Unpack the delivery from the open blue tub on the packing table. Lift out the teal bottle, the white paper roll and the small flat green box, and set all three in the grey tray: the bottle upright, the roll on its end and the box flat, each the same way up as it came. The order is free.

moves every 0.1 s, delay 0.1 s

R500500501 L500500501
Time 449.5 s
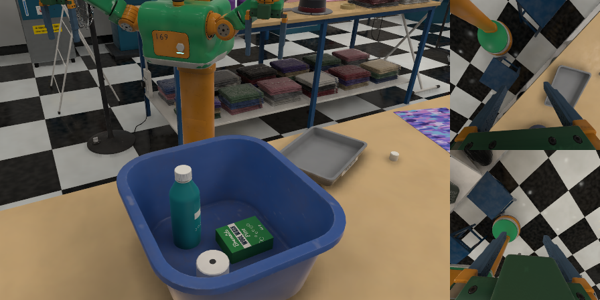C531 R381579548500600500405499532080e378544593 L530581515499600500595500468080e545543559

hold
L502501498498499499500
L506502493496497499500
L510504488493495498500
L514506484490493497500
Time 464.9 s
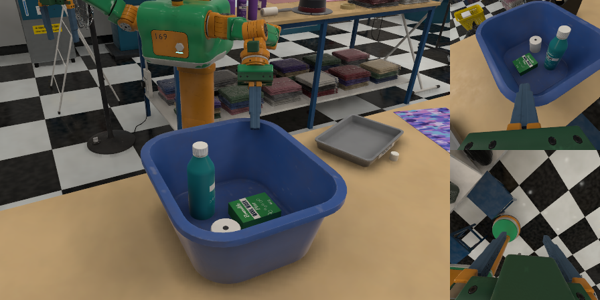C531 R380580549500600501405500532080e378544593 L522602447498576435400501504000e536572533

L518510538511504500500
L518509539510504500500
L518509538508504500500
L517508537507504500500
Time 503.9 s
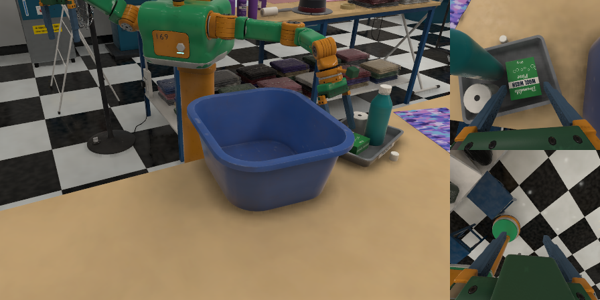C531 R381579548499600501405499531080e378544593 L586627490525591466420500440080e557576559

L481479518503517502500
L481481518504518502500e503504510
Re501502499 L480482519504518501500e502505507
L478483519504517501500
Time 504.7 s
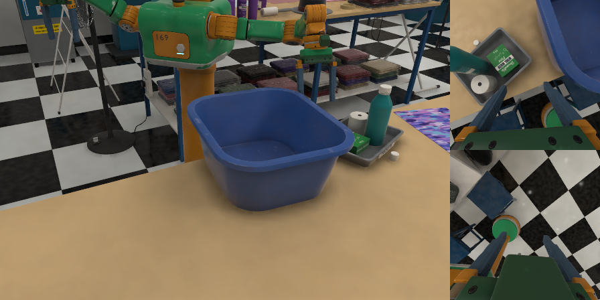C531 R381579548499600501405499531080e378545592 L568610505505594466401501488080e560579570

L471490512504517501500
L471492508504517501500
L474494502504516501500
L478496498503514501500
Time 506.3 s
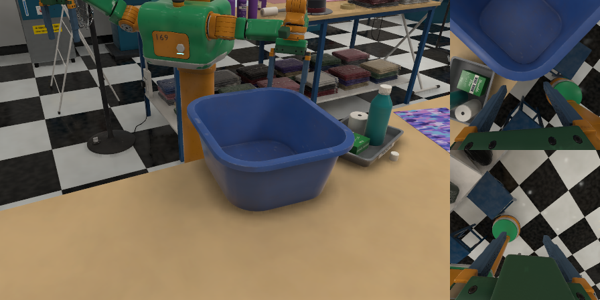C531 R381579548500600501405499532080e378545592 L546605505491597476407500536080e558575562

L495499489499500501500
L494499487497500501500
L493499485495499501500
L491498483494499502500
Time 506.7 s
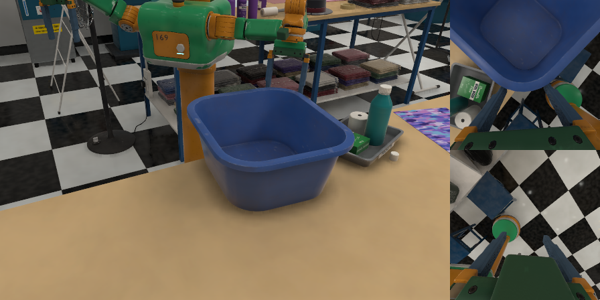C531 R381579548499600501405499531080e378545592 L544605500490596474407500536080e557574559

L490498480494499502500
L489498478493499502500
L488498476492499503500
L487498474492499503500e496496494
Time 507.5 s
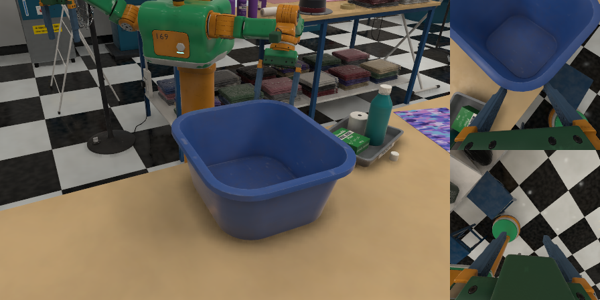C531 R381579548499600501405499532080e378545592 L534604477484587453405500532080e553572552

L482496465488499504500
L482497464488498504500
L482497463488498503500
L483497464488498503500
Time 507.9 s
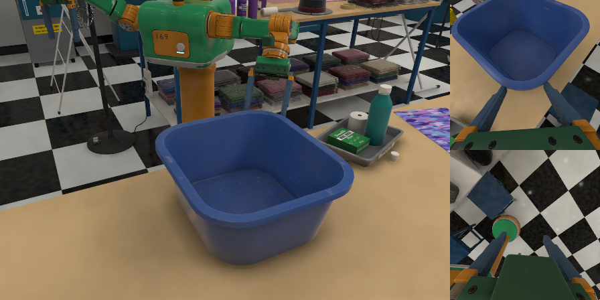C531 R381579549499600500405499531080e378544593 L527604461481577439404499529080e550572546

L485497467489498503500
L486497470490499503500
L487497474491499502500
L489498477492499502500
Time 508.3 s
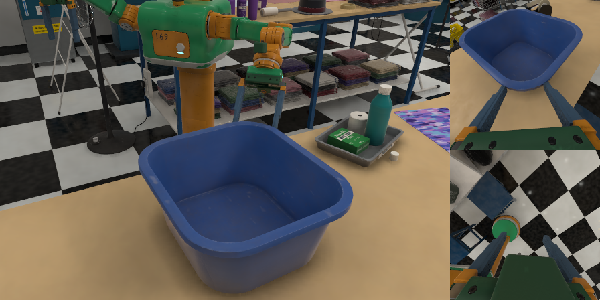C531 R381579548499600501405499531080e378544593 L521603447479567429404499527080e544572539

L491498480493499502500
L492499482494499501500
L493498486495499501500
L495498490496499501500
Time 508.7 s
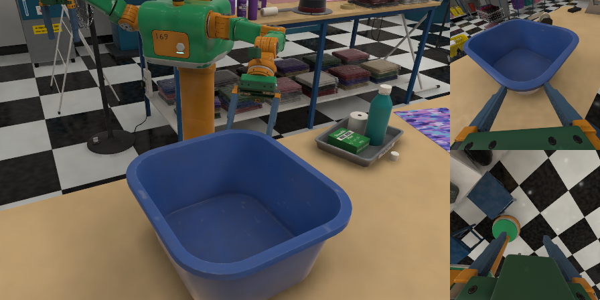C531 R381579548499600501405499532080e378544593 L517603438479560422403500526080e538574535

L497498495
hold
hold
L506501506499497499500
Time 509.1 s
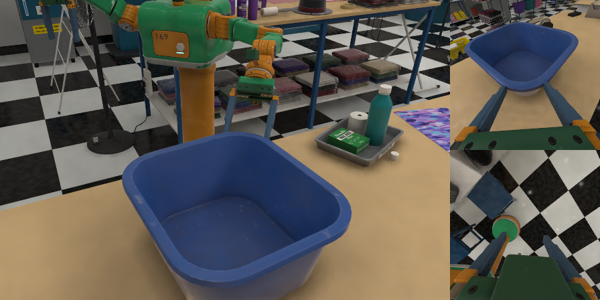C531 R381579548499600501405499531080e377544593 L516602435479558421403500525080e536574533

L514504512499493499500
L520506515499490499500
L525508517500487499500
L530511519500485498500
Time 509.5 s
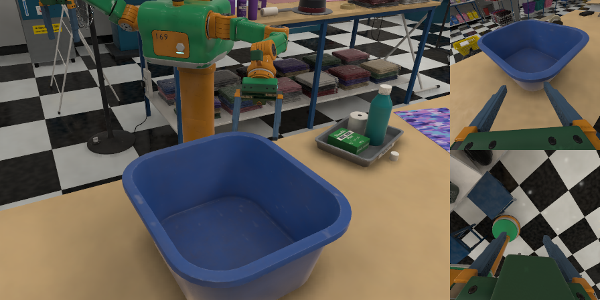C531 R381579548500600501405499531080e377544593 L523604440490557418401502513080e542575537

L533513521500483497500
L536513524500482497500
L537512525500481498500
L537512526501481498500
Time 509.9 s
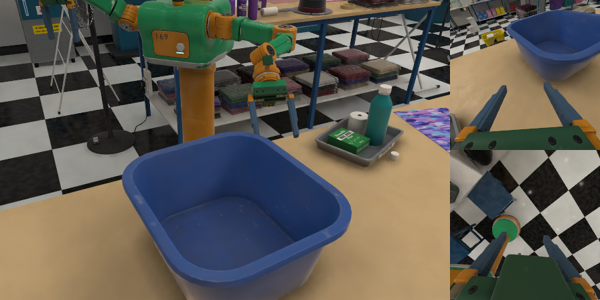C531 R381579548500600501405499532080e378544593 L538610449513556418401505488080e549576544

L536512526501481497500
L536513526501481497500
L536513526502481497500
L536512526502481497500
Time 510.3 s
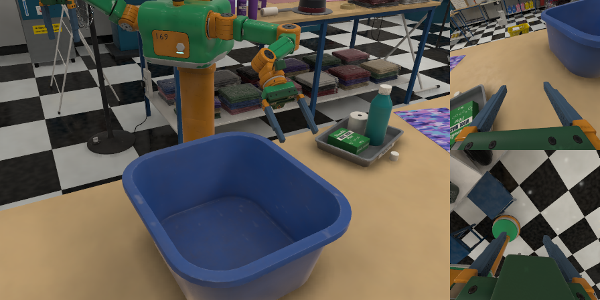C531 R381579548500600501405499532080e378544593 L553615460537555425408509461080e553577550

L535512525502482498500
L532511523502483498500
L528510521502484498500
L524508518502487498500
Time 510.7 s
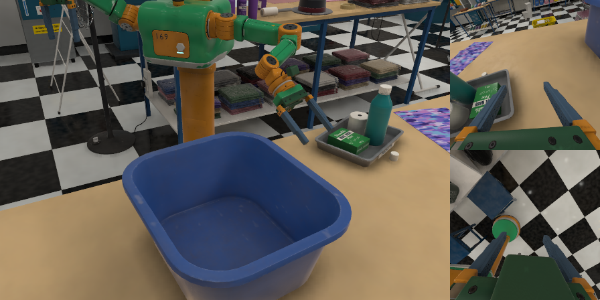C531 R381579548500600501405499531080e378544593 L567620470556555439422512439080e554578553

L520507516502489498500
L515505513501491499500
L511503510501494499500
L506501506501497499500
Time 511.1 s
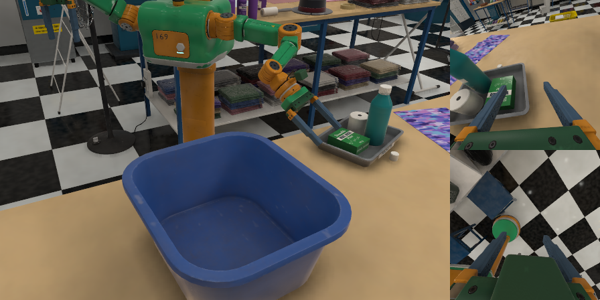C531 R381579548500600501405499531080e378544593 L576623476566555449432515428080e554578553

L501500503
hold
hold
hold
hold
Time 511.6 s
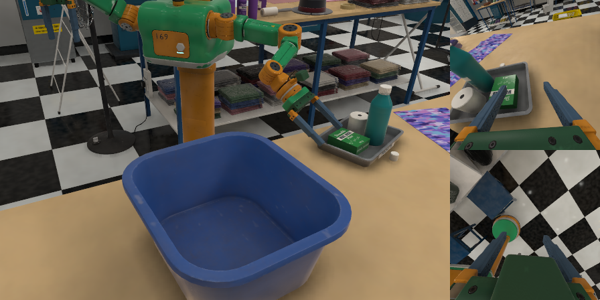C531 R381579548499600501405499532080e378544593 L576623477567555450433516427080e554578553

L500499501500500500460
L500499501500500500460
L499500501499500500461
hold
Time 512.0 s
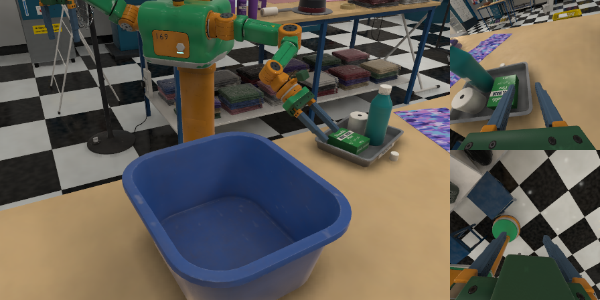C531 R381579548499600501405499531080e378544593 L576623477567555450433516427033e554578553

L500499501500500500500
hold
L500503501
L500510502
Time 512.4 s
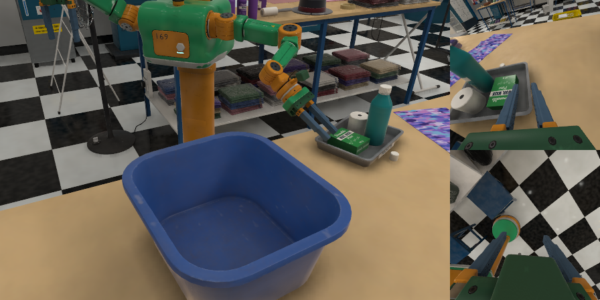C531 R381579548499600501405499531080e378544593 L577623477567555450433516427026e554578553

L500515502
L500515501
L500514501
L499511502
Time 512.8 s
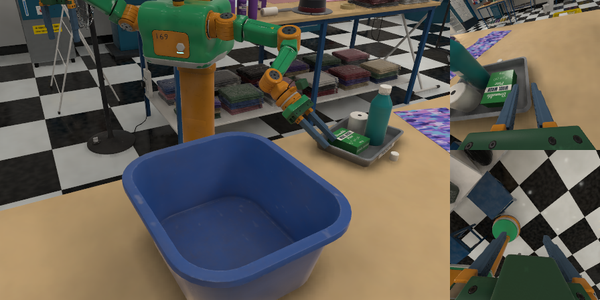C531 R381579548499600501405499531080e378544593 L577630477567555450433516427026e554580552

L499507502
hold
hold
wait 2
L500499501500500500474
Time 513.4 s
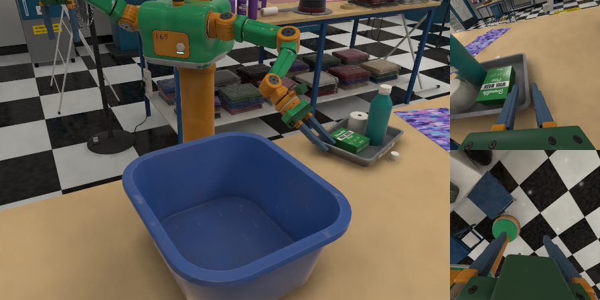C531 R381579548499600501405499531080e378544593 L577632477567555450433516427026e553580551

hold
hold
hold
L499499501500500500500
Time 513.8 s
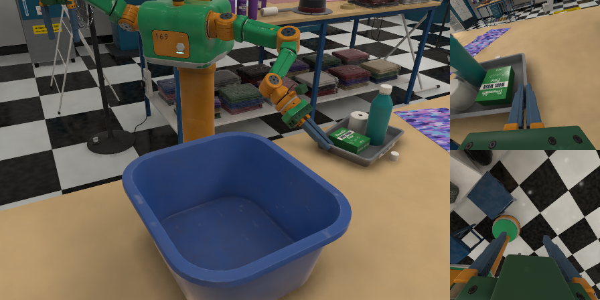C531 R381579548499600501405499532080e378544593 L577632477567555450433516427003e553580551

L497499499
L494498497
L491498495
L490498494500499500500
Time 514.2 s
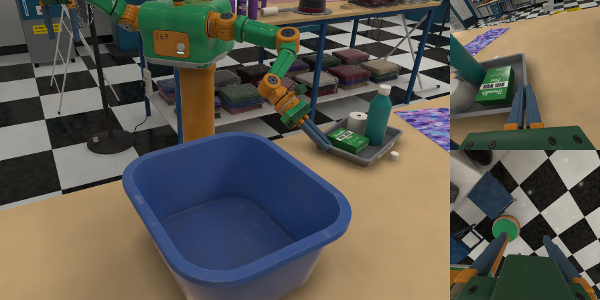C531 R381579548499600501405499531080e378544593 L575632476567555450433515427003e553581550

L488498493
L487497492
L486497491500500499500
L484498490
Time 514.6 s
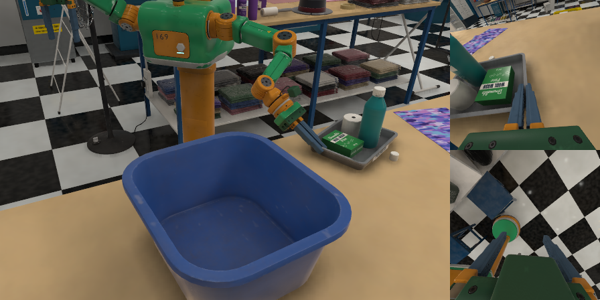C531 R381579548499600501405499531080e377545593 L571632472568555451434515426003e549582546

L482498489500500499500
L481498488500500499500
L480497487500499499500
L480497487
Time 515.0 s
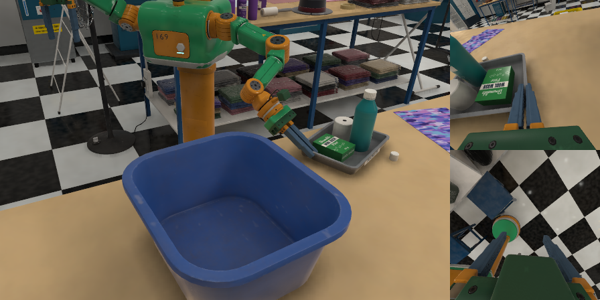C531 R381579548499600501405499531080e377545593 L563632466569555453436515425003e543584540

L481497488500500499500
L482498489500500499500
L483498490
L485497491500500499500
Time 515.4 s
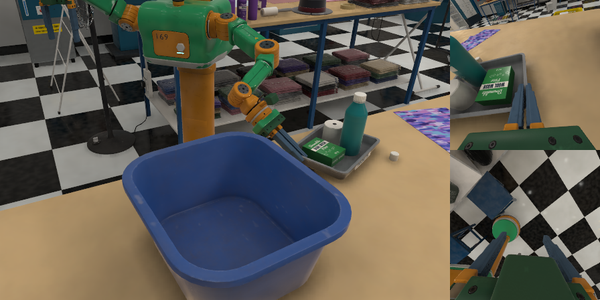C531 R381579548499600501405499531080e377544593 L555632460569556454437515424003e535585533

L487497492
L488498493500500499500
L489498495500499499500
L491497496
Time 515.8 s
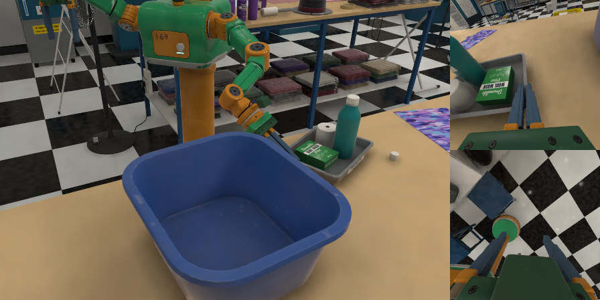C531 R381579548499600501405499531080e377544593 L550632456570556455438515423003e528586529

L493497497
L494498499
L496498500
hold
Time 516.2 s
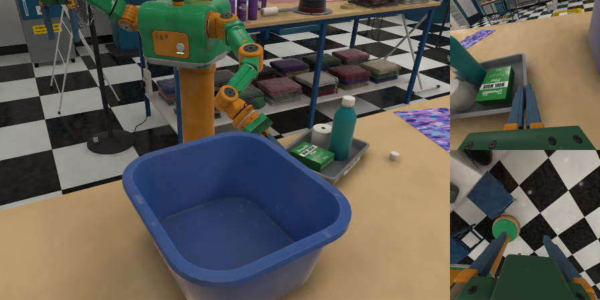C531 R381579548499600501405499531080e377544593 L547632454570556455439515423003e523586528

hold
hold
L499498503500500499523
hold
hold
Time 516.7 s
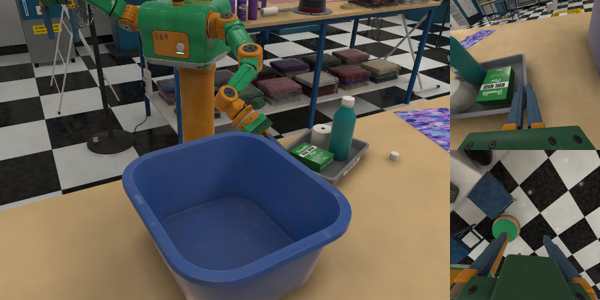C531 R381579548499600501405499531080e377544593 L547632454570556455439515422016e523586528

hold
L499496502
L496489504499499500500
L494481506497498501500
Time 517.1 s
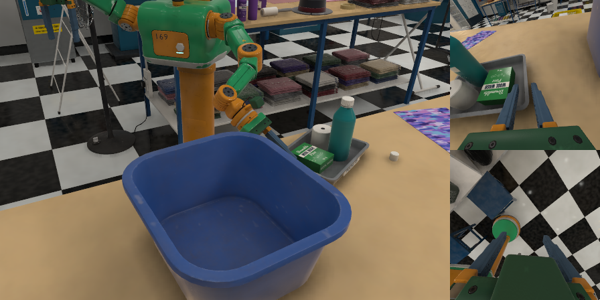C531 R381579548500600501405499532080e377544593 L546631454570555455439515423026e523586528

L493475507496496503500
L493472507495496503500
L493471507495496503500
L493473506495496503500
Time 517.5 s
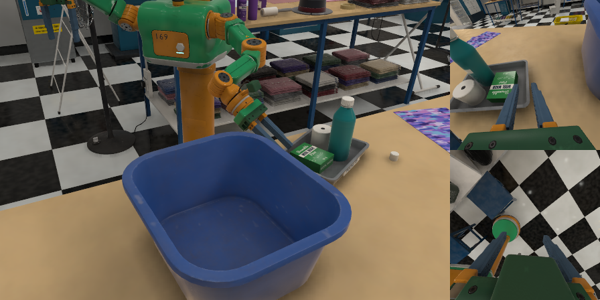C531 R381579548500600501405499531080e377544593 L543621456570555455441509419026e525582528

L494477505496496502500e498488499
L496481505497497501500e498487498
L496485504497498501500e498490499
L498490504498498501500e498495500
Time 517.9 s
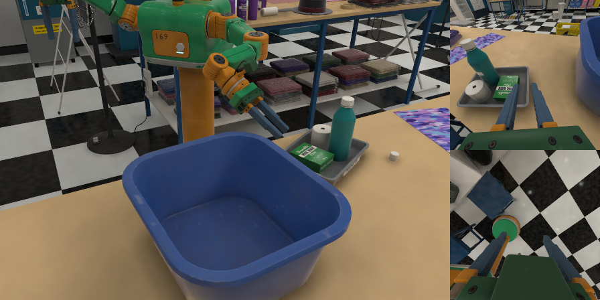C531 R381579548499600501405499531080e377544593 L540611458570555455445502417026e526577528

Le497496499
hold
hold
hold
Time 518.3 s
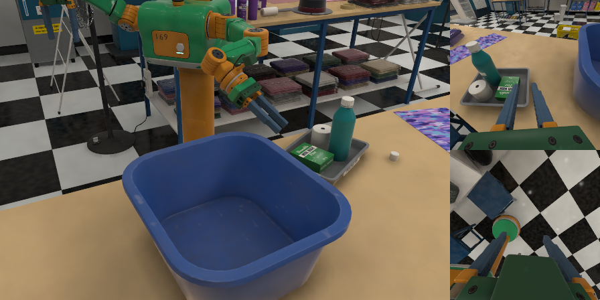C531 R381579548500600501405499532080e378545593 L540609459571555455447500416026e526575528

hold
hold
hold
hold
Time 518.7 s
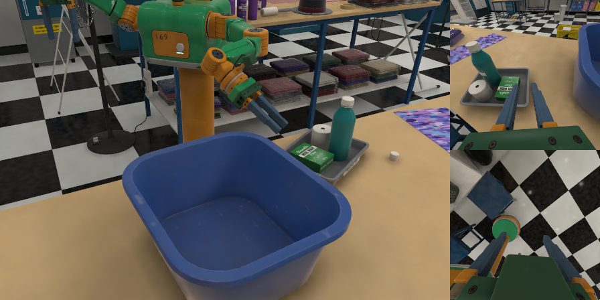C531 R381579548500600501405499531080e378545593 L540609459571555455447500416026e526575528

hold
hold
hold
hold
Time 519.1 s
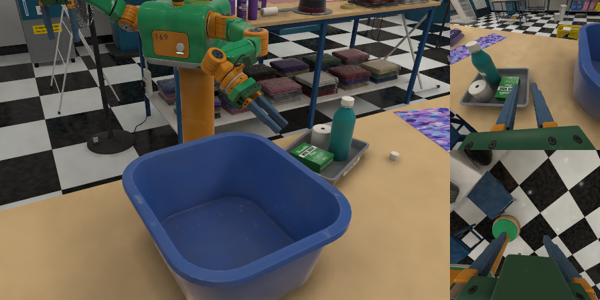C531 R381579548500600501405499531080e378545593 L540609459571555455447500416026e526575528

done
